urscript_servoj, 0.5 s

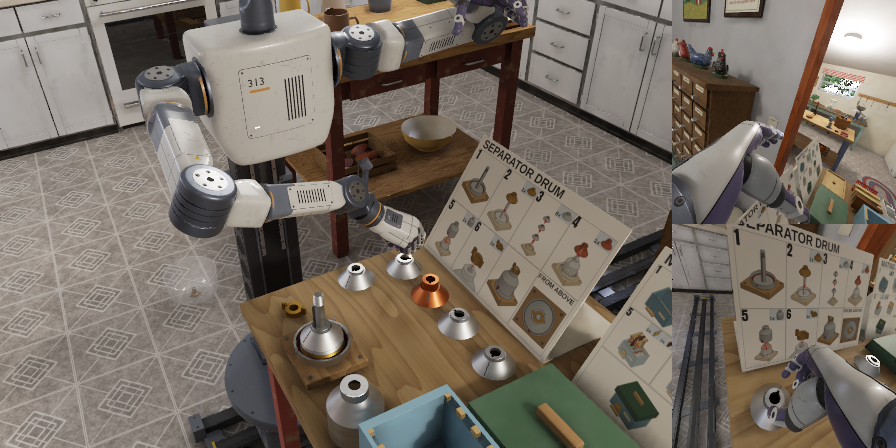R joints 81 7 -113 107 -142 36 -94, 351 181 75, -28 26 -92, 66 75 1, 29, tips 15 16 125, 15 77 126, 6 43 74, -10 41 65, -21 39 59. L joints 71 91 -10 144 73 -92 116, 390 330 556, 78 -35 -53, -53 -81 -24, 96, tips 15 12 123, 21 -106 124, 4 -106 125, -13 -107 122, -28 -104 102. Torso joints 763. Camera 1282 -403 913, -74 33 -58, 44 90 -5
servoj([1.4208, 0.1285, -1.9787, 1.8756, -2.4703, 0.6269, -1.6387]) # right
rq_move(179) # right
set_thumb([0.015, 0.016, 0.125]) # right
set_index([0.015, 0.077, 0.126]) # right
set_middle([0.006, 0.043, 0.074]) # right
set_ring([-0.010, 0.041, 0.065]) # right
set_little([-0.021, 0.039, 0.059]) # right
servoj([1.2339, 1.5822, -0.1686, 2.5068, 1.2756, -1.6073, 2.0279]) # left
rq_move(0) # left
set_thumb([0.015, 0.012, 0.123]) # left
set_index([0.021, -0.106, 0.124]) # left
set_middle([0.004, -0.106, 0.125]) # left
set_ring([-0.013, -0.107, 0.122]) # left
set_little([-0.028, -0.104, 0.102]) # left
set_torso([0.763])

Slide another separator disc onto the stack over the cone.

servoj([1.3910, 0.1217, -1.9810, 1.8585, -2.5009, 0.6284, -1.6340]) # right
set_middle([0.006, 0.043, 0.075]) # right
set_little([-0.021, 0.040, 0.059]) # right
servoj([1.2334, 1.5846, -0.1692, 2.5064, 1.2761, -1.6038, 2.0285]) # left
